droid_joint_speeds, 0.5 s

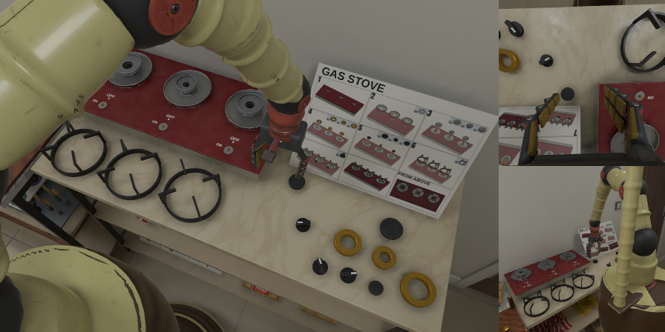R joints 22 29 37 84 1 30 -23, 568 -208 980, 0 1 -100, 0 100 1, 95. Torso joints 421. Base. Camera 111 -328 1790, 46 20 -87, 38 -92 -1

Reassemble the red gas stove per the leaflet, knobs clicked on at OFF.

[0.40, 0.15, -0.03, -0.14, 0.00, 0.02, -0.40, 0.28, 0.000, 0.000, 0.000, 0.000]
